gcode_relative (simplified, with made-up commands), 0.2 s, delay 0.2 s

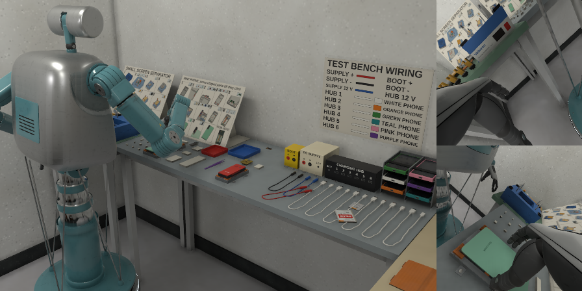R 403 -130 840, -3 -2 -100, 1 100 -2, 77, tips 15 0 124, 21 93 126, 4 93 126. L 80 305 720, 0 0 -100, -100 -1 0, 96, tips 15 12 123, 21 -106 124, 4 -106 125. Base. Camera -846 -1575 1543, 70 62 -36, 66 -75 -1

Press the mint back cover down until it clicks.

T1 G91 G1 X-0.1 Y0.4 Z6.7 A0.0 B0.0 C0.0 S77.5
